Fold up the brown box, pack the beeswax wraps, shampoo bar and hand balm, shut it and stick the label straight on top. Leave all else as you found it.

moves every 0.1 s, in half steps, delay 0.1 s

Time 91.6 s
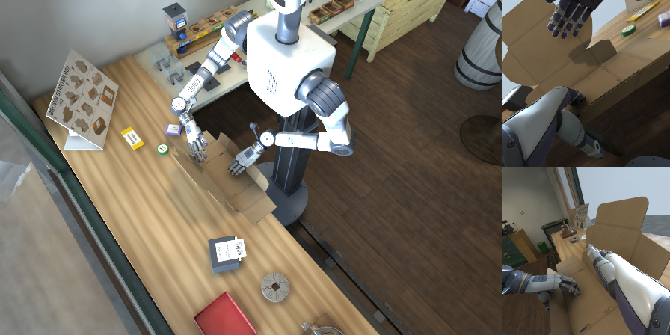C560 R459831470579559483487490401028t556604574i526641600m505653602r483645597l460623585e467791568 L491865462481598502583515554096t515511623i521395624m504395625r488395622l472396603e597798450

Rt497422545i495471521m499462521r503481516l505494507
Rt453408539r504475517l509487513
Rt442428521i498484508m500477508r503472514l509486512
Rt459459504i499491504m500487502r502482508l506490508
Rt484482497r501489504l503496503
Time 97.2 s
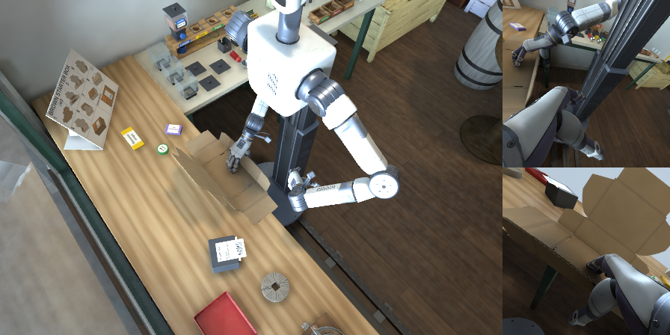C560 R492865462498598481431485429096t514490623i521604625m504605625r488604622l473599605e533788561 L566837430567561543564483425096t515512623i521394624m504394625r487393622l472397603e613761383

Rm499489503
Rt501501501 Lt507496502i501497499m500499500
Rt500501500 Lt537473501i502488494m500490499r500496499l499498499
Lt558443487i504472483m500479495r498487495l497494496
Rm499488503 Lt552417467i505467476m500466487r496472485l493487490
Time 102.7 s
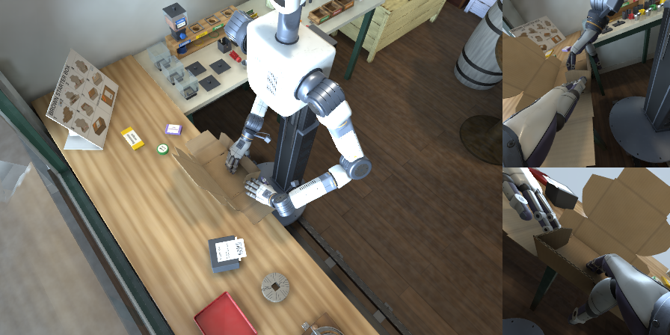C560 R491864462498598481432485429096t516491624i521604625m504603625r488604622l473600604e533788561 L525862420510595529582509443029t556396574i527358599m504346602r483355598l461379588e604793420

Rt500499500 L543478458483464489500i499500500
Rm499487503 L477460431476496482500i499500500
R501528506 L435450412472518477500i500501500
L428448407468522475500e432524405
Rt499500500 L434448409468522475500e421522408
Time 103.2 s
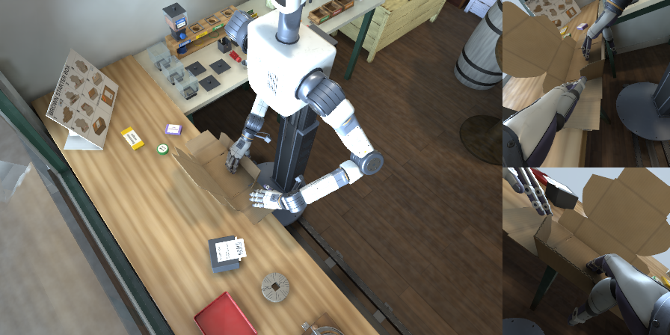C560 R492864462498598481432485429096t516490624i521604625m504604625r488604622l473601604e533788561 L528854406517598513589490456027t556396574i526361602m504346602r483355598l461379588e613787422

L437448413470522476500i500495494e413516412
L437450413472522477500e406510412
L434452413472522477500e403504418
L440456419473520478500e409498431
L448460432476516482500
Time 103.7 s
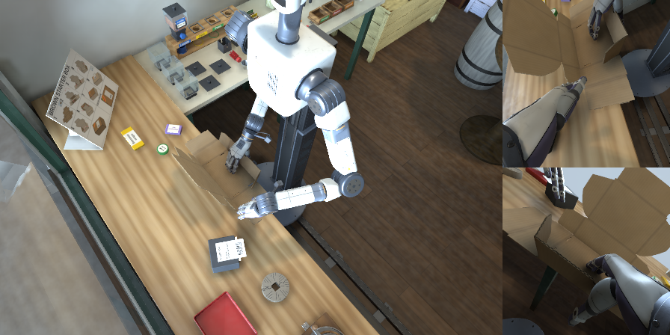C560 R492864462498598481432485429096t515490624i521604625m504604625r488604622l473601604e533788561 L512840381537591480574458447028t556396574i526360601m504346602r483355598l461379588e587791396

Rt500501500 L467476458486510489500
hold
hold
hold
Rm500487503
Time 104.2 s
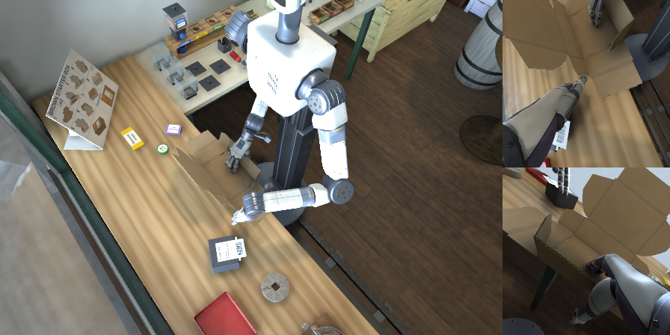C560 R492864462498598481432485429096t515491624i521604625m504604625r488604622l473601604e533788561 L508836376541587473569451447028t556396574i526360601m504346602r483355598l461379588e581790392

hold
hold
L498504499
hold
Rt500499500
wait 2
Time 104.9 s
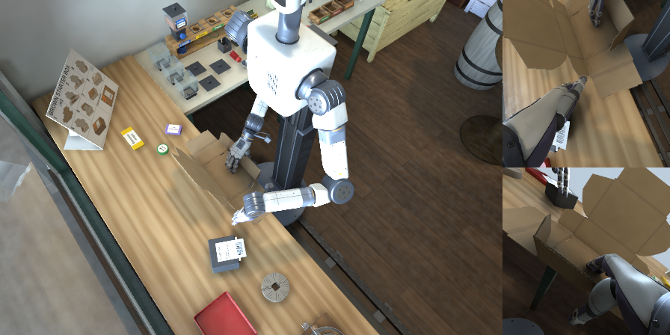C560 R492864462498598481431485429096t515490624i521604625m504604625r488604622l473601604e533788561 L509837376541587473569451447028t556396574i526360601m504346602r483355598l461379588e581790392

hold
Rt500501500 L474530493
L450556492
L443564511
L454552532
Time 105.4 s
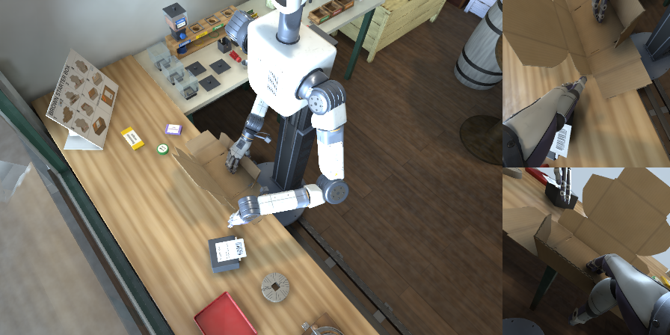C560 R492864462498598481431485429096t515490624i521604625m504604625r488604622l473601604e533788561 L502845376541587473569451447028t556396574i526360601m504346602r483355598l461379588e574792394

L475550536500502500500
L497548527499504502500
L524530529499504502500
L541508540
Rm499488504 L545492552502500501500i501497496
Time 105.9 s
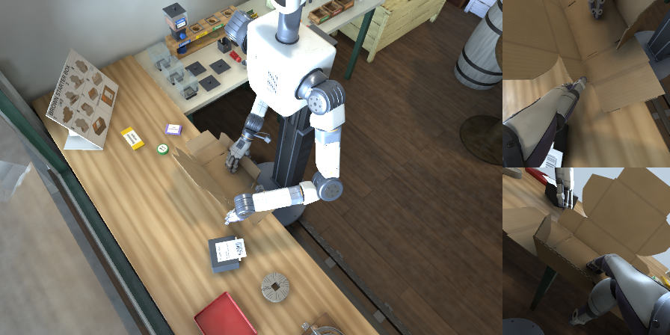C560 R491864462498598481431485429096t515490623i521604625m504604625r488604622l472601604e533788561 L501853384540587472568451446028t556396574i526360601m504346602r483355598l461379588e574795398

L544488558503494502500i501496495
L536496563511488509500i502496494e560504540
L528504565515482517500i502496494
L519510567518478523500i502496494
L514510568519476526500i502496494
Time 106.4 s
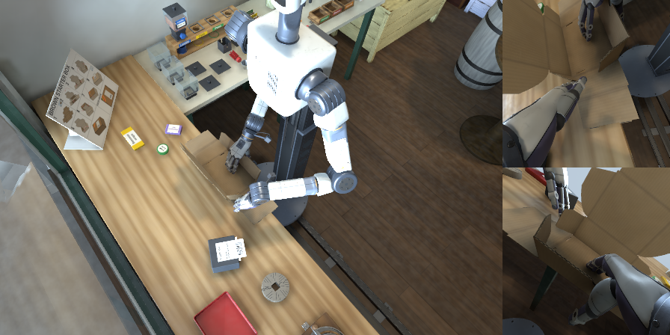C560 R492864462498598481431485429096t515490623i521604625m504604626r488604622l472601604e533788561 L511852399534592482577461449028t556396574i526359600m504346602r483355598l461379588e589795406

L507510571519478526500i502496493
Rm499488503 L499508568516478524500i502497493
L486510564511478516500i502497493
Rm499487502 L475512555505478510500i500500499
L476510534502486504500i499501502m502499499
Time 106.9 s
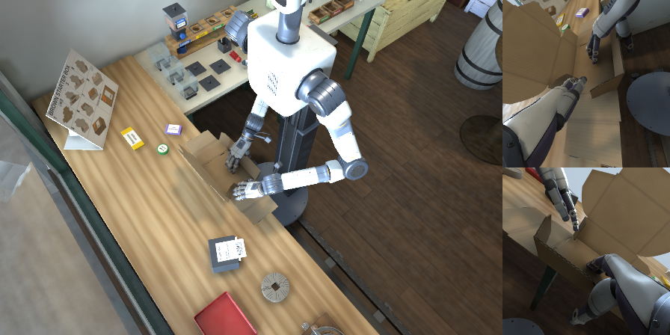C560 R492864462498598481431485429096t515490623i521604625m504604626r488604622l472601604e533788561 L510855417518598499591483463029t556396574i528356594m503348603r483355598l461379588e601795421

Li499500502
Li499501502m502499498
L501500491499504497500
L514496466497512493500m501499499
L523490437495524490500m500500501e498488440
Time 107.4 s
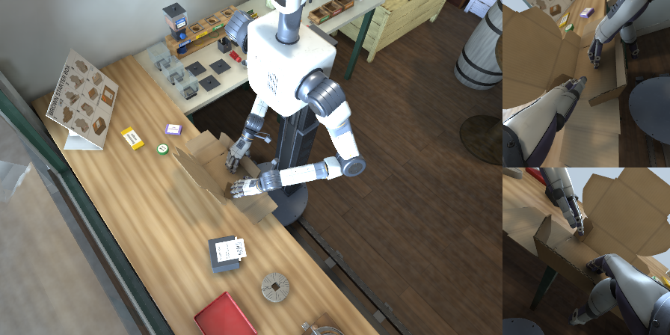C560 R492864462498598481431485429096t515490623i521604625m504604625r488604622l472601604e533788561 L509855419517598500593484466030t556396574i527356596m505347601r483355598l461379588e601796425

L514488407488528481500m499500501
L503490398488528478500m499500500
L516506418498522496500
L544522452513518520500
L572536484524512541500l500501500e591452513
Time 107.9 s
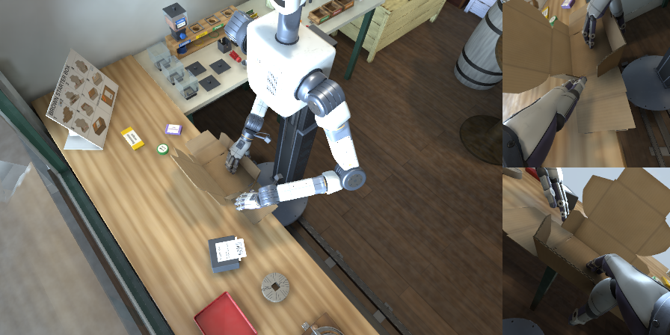C560 R491864462499598481432485429096t515490623i521604625m504603625r488604622l472601604e533788561 L514854399524597490582475448030t556396574i527356596m505346602r483355598l461379588e597793409

Rt500500499 L582542505531508552500e594454535
Rm499488504 L590548514531500555500e581464556
Rt500499500 L593550518528494553500l499496495e557480571
Rt500500501m500488504 L595550529523484543500
L598548540515476533500l499496495
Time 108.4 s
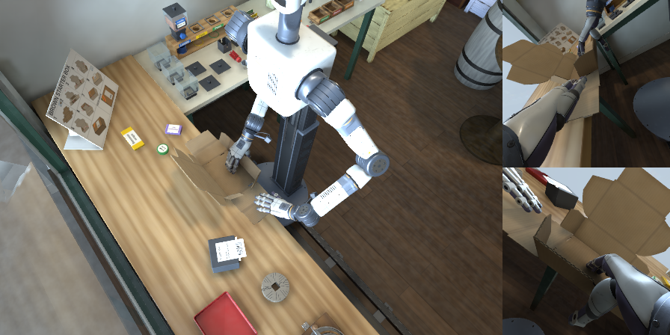C560 R492864462498598481432485429096t515489623i521604625m504604625r488604622l472601604e533788561 L534865402480597514581524446030t556396574i527356596m505346601r483355598l461381590e617783418

Rm500488503 L599546549509470523500
L598544550507466516500
L587538546507468511500
L573532539506472509500
L543520522503484507500
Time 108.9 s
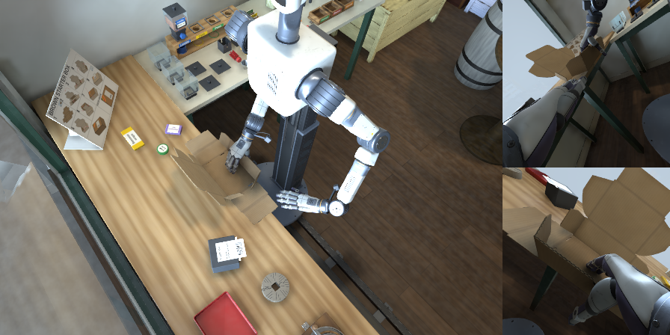C560 R492864462498598481431485429096t515490624i521604625m504604625r488604622l472601604e533788561 L557875414460591513586542472030t556396574i527356596m505346601r483355598l461380589e622782443

L515510510
hold
hold
Rt500499500
hold
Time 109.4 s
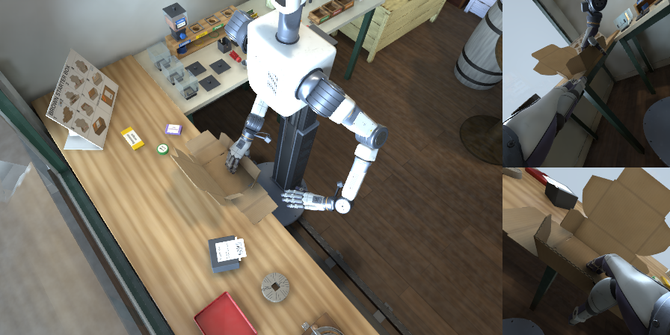C560 R492864462498598481431485429096t515490624i521604625m504604625r488604622l472601604e533788561 L561877416457590512586544476030t556396574i527356596m505346601r483355598l461380589e621782448

hold
Rm499487502 L499500497
hold
Rt500501500
L498500499
hold
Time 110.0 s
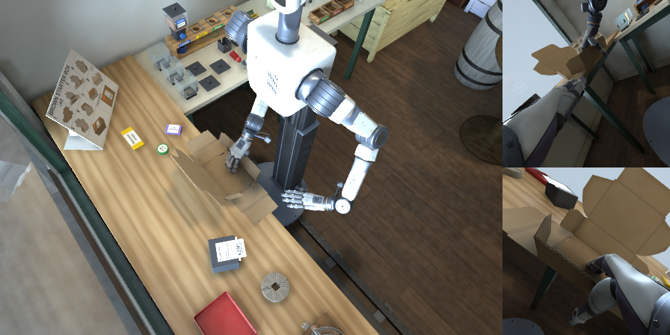C560 R492865462498598481431485429096t515491624i521604625m504604625r488604622l472601604e533788561 L561877416457590512586544476030t556396574i527356596m505346601r483355598l461380589e621782447

hold
Rm499488503 L495536497
L488568493
L471568482
L458538473
L448514467499500497500e476520471
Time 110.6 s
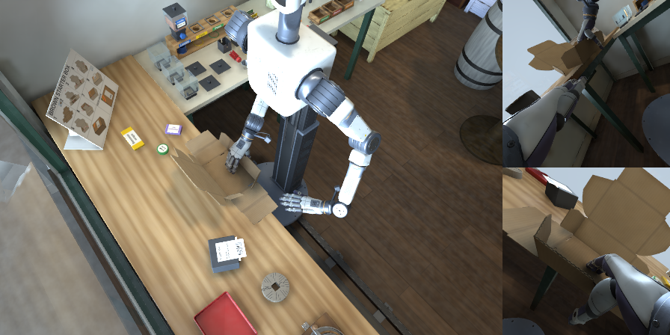C560 R492865462499598481431485429096t515491624i521604625m504604625r488604622l472601604e533788561 L559886415457589512586545476030t556396574i527356596m505346601r483355598l461380589e614789444

Rm499488504 L448500467e487510475
L460474473
L473452483502502501500
L476434482502514504500
L462428474501524506500
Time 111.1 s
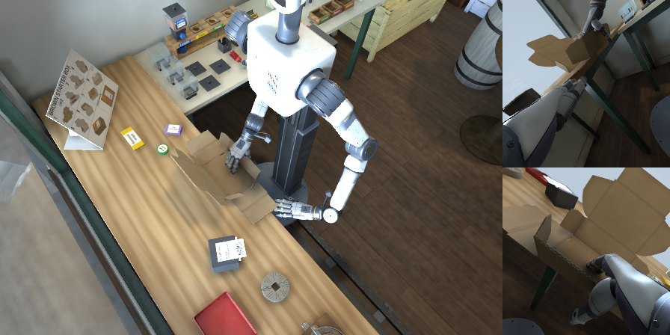C560 R492864462498598481431485429096t515490624i521604625m504604625r488604622l472601604e533788561 L549883408458590512587544476030t556396574i527356596m505346602r483355598l461380589e613790439

L449428472503530507500m499500500
L439430476504532505500
L432434483504532505500
Rm500487503 L426438494502530504500e486500437
L424444509504530505500
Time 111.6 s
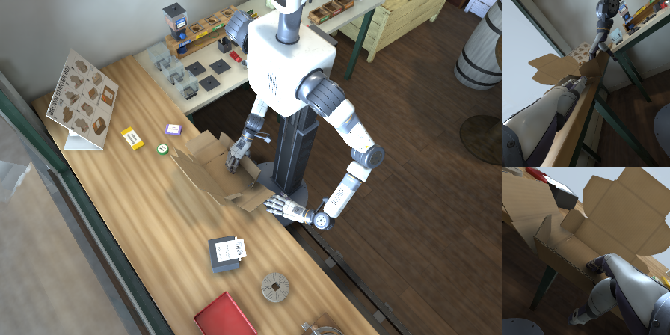C560 R492864462498598481431485429096t515490624i521604625m504604625r488604622l472601604e533788561 L537865403458588524576548456029t556396574i527357597m504348603r483355598l461380589e615787427

L424448523504532505500m500498498
L422460538504534505500
L422470548503534502500m500498497
L424480556498528496500
L427488563491520492500
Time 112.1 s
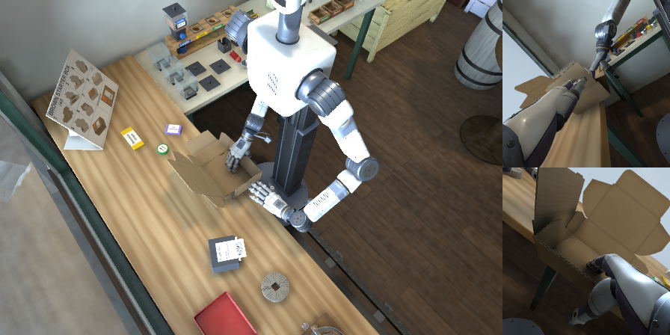C560 R492864462498598481431485429096t515490624i521604625m504604625r488604622l472601604e533788561 L519854411464586537560551438029t556396574i527357597m504347603r483355598l461380589e607790415

L434500567486510489500
Rm499487502 L443506564484504488500
L464508541489500491500
Rt500500499 L483504515m500499499
L494504501498500499500m500499499
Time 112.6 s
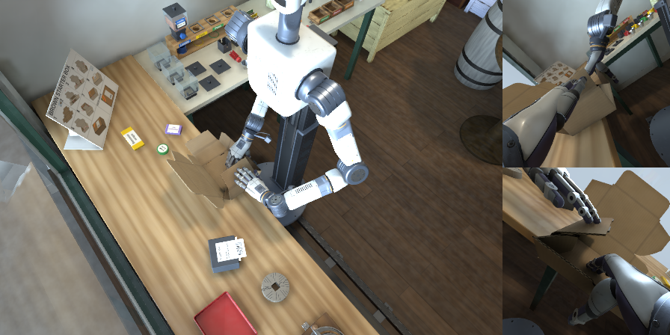C560 R492865462498598481431485429096t515490624i521604625m504604625r488604622l472601604e533788561 L505853425475592531557540428030t556396574i527357597m504346600r483355598l461380589e600794415

Lm500499500
Rt500501500m500487503 Lm500500501
Rt500503501 Lm500502503
Rt500504501 Lm500501502
hold
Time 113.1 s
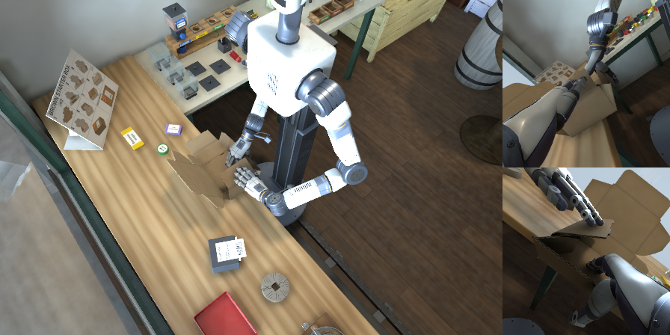C560 R492865462498598481431485429096t515491623i521604625m504604625r488604622l472601604e533788561 L505853425475592531557540428031t556396574i527357597m504344599r483355598l461380589e600794415

Lm500501502
Rm500486504 Lm500503503
L498502499m500503503
Lm500502502
Lm500504505
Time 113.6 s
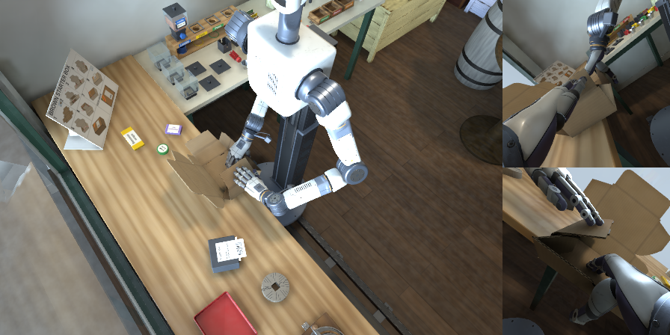C560 R492864462498598481431485429095t515494624i521604625m504604625r488604622l472601604e533788561 L505853425475592531557540428031t556396574i527357597m504344599r483355598l461380588e600794415

Rm499486503
Lm501505506
Lm501504505
hold
Lm501504504
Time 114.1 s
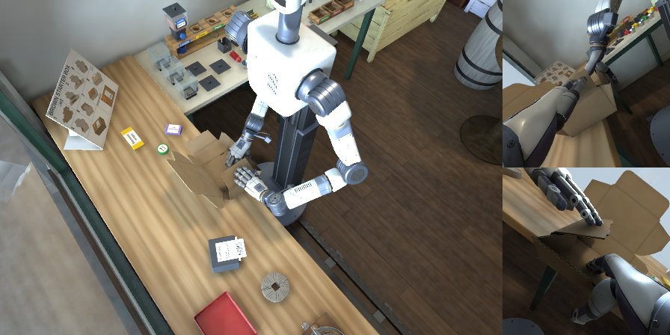C560 R492864462498598481431485429095t515494624i521604625m504604625r488604622l472601604e533788561 L505853425475592531557540428030t556396574i527357597m504345601r483355598l461379588e600794415

Lm501503503
Lm501504503
Lm501505505
Rt501500500
Lm501504505
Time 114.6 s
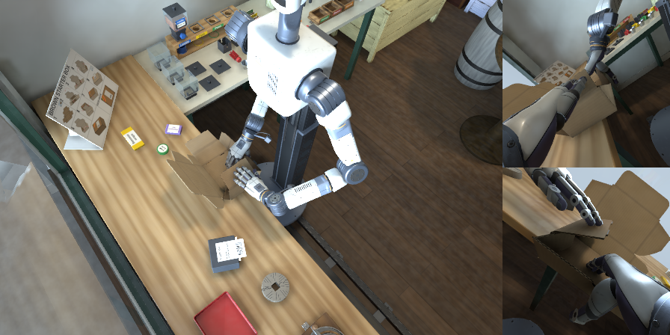C560 R492864462498598481431485429095t515494624i521604625m504604625r488604622l472601604e533788561 L505853425475592531557540429030t556396574i527357597m504346601r483355598l461379588e600794415

Lm501504505
Lm501505506
Lm501505505
Rt499500500m500486503
hold
Lm501505505
